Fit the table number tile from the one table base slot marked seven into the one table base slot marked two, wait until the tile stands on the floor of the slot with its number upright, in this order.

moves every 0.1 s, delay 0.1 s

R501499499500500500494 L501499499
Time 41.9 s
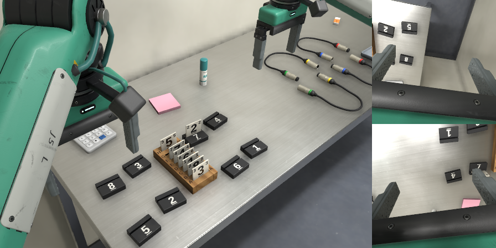C541 R550603430500600500424500436110e635586421 L469589329501600499423500436110e461573245

R497502499e497496500
R489506500500501500494e494491500
R478513500e485485499
R467520499500502500494e478481497
R460525499e469486493
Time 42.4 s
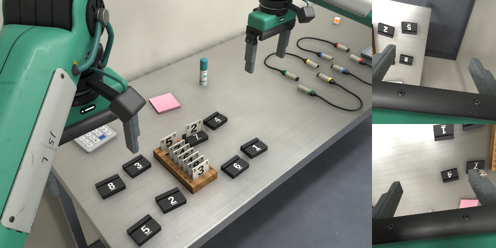C541 R543607430500600500423500436094e633583421 L470589329501600499423500436110e461573245

R456528500500502501495e460496488
R454530499500503501500
R455532499501503500495
R457535499501502500500
R459537499501502501494
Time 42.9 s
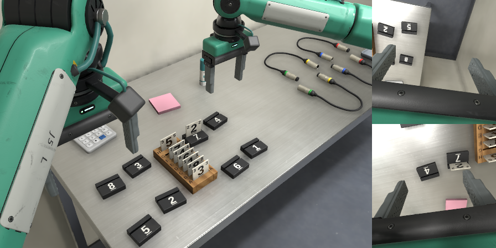C541 R519623430501600500420500440083e613581415 L469589329501600499423500436110e461573245

R464539499501503501500
R471539499501503501495
R481533499
R491525499500501501500
R498514500
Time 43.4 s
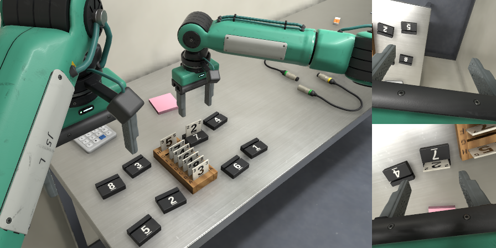C541 R503642429500600500418500443072e594586401 L469590329501600499423500436110e461573245

R501506500
R502500499
hold
hold
R502504499
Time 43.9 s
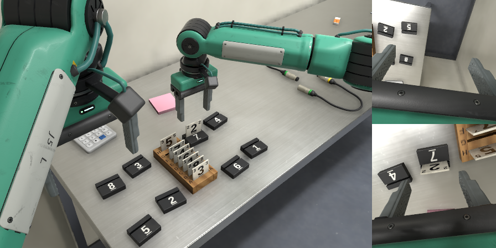C541 R503645429500600500417500444072e593588400 L469589329501600499423500436110e461573245

R502511498
R502518498
R501522498500500500492
R501521499
R502518499
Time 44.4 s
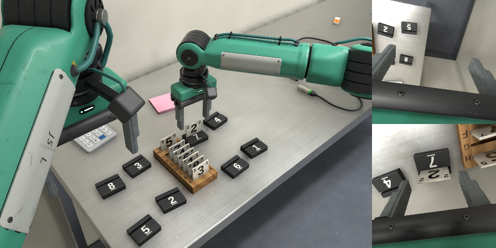C541 R503653429500600500417500444065e592591398 L469589329501600499423500436110e461573245

R503511499
R502504499
hold
R502499499500500500460
R502499499500500500460
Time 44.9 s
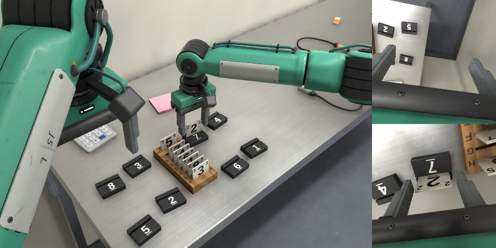C541 R503657429500600500417500444054e591594397 L469589329501600499423500436110e461573245

R502499499500500500460
R502498499500500500490
R502498499500500500490
R502499500500500500490
hold
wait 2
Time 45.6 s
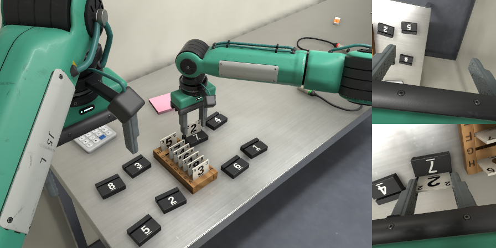C541 R503657429500600500417500444049e590593396 L469589329501600499423500436110e461573245

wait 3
R504498499
R505498498
hold
hold
R502498499
hold
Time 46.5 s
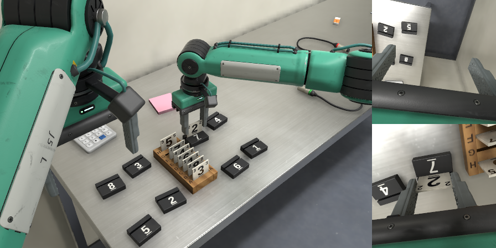C541 R504657429500600500417500444049e592594397 L469589329501600499423500436110e461573245

R502496499
R502491500e498492500
R502483500
R502474499
R500468493
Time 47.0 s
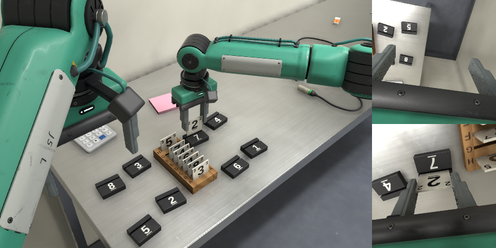C541 R503652429500600500417500444049e592591399 L469589329501600499423500436110e461573245

R498462484500501500500
R494464472
R490475459500501500500
R487489450500501500500
R487497447500502500500e488504488
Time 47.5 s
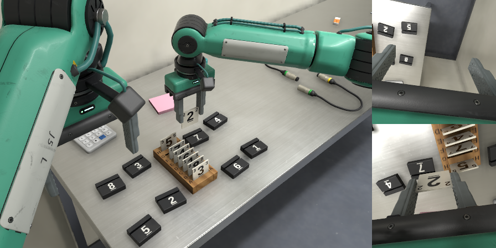C541 R500637415500600500417500445049e593586401 L469589329501600499423500436110e461573245

R487499446e486504486
R487499446e484503484
R487501447499501500500e482505481
R486506449e482506479
R488515454500501501500
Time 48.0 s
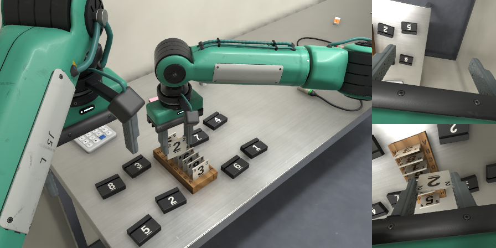C541 R492637387500600500415500447049e587589394 L469589329501600499423500436110e461573245

R492525467500501501500
R496530480
R500525492
R501516498500500500500
R502507500
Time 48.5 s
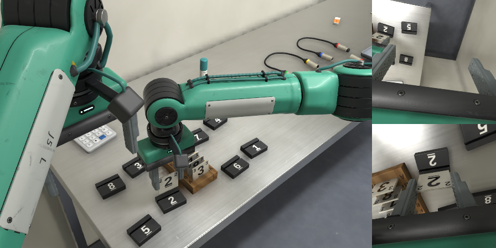C541 R489650375500600500415500448049e582596387 L469589329501600499423500436110e461573245

hold
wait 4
R501499500
hold
R501498500
hold
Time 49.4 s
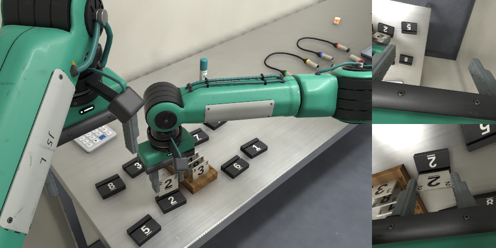C541 R489651375500600500415500448049e582597386 L469589329501600499423500436110e461573245

hold
hold
R502500500
R502502500
R502503500
R502503500500499500500
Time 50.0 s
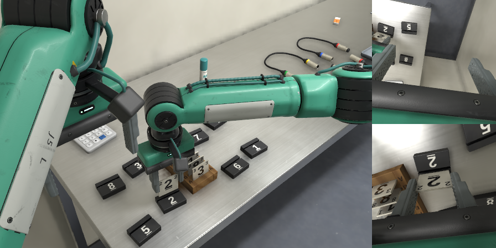C541 R489652375500600500415500448049e582597386 L469589329501600499423500436110e461573245

R502504500
R502504500
R502504500
R501504500
R501504499
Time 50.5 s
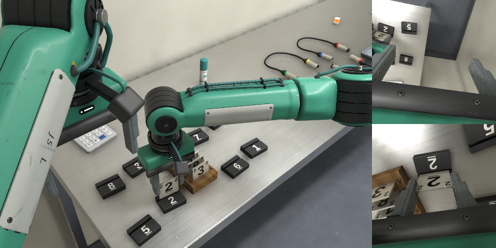C541 R489654375500600500415500447049e582598385 L469589329501600499423500436110e461573245

R502504499
R502504500
R502503500
R501501500
R501501500
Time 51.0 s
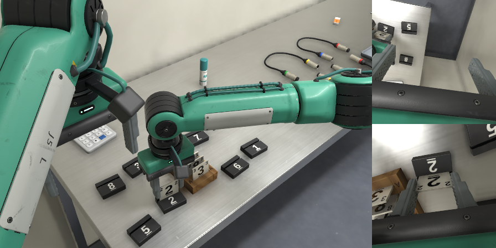C541 R489657375500600500415500447049e582599385 L469589329501600499423500436110e461573245

hold
R502500499
hold
hold
R502500500500500500515
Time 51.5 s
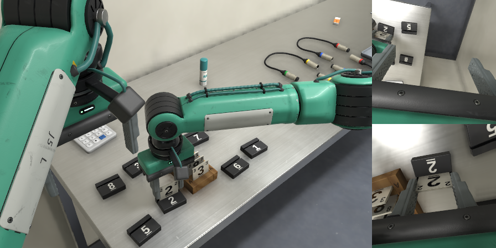C541 R489657375500600500415500447049e582599385 L469589329501600499423500436110e461573245

hold
hold
hold
hold
R501493500
R501486500500500500508
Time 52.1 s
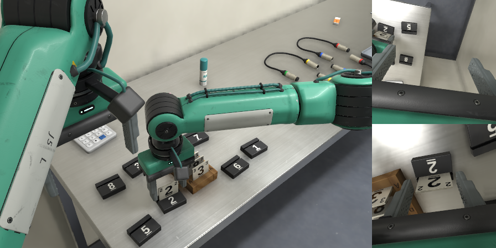C541 R489657375500600500415500447064e582600385 L469589329501600499423500436110e461573245

R502475499
R502467500e496482504
R502463500
R501464500500500500515
R501472499
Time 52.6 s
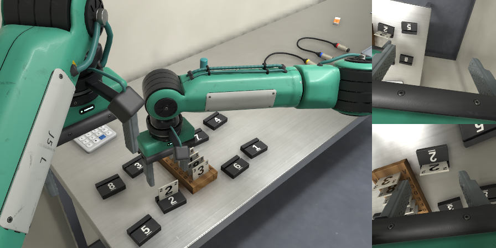C541 R489643375500600500415500447082e582593387 L469589329501600499423500436110e461573245

R501479499
R502489500
R502495500
hold
hold
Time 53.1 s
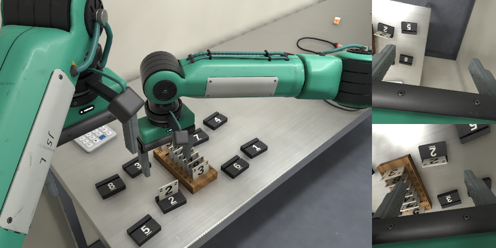C541 R489636375500600500415500447087e581589388 L469589329501600499423500436110e461573245

hold
hold
hold
hold
hold
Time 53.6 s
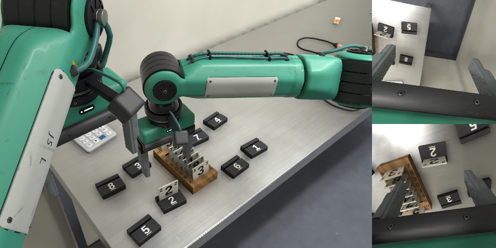C541 R489636375500600500415500447087e581589388 L469589329501600499423500436110e461573245

hold
hold
hold
hold
hold
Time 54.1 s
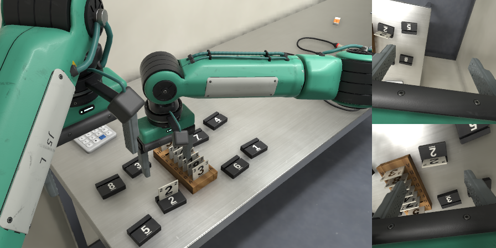C541 R489636375500600500415500447087e581589388 L469589329501600499423500436110e461573245

hold
hold
hold
hold
hold
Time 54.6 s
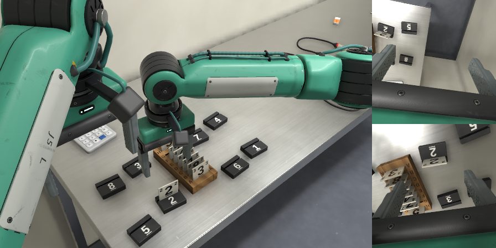C541 R489636375500600500415500447087e581589388 L469589329501600499423500436110e461573245

done
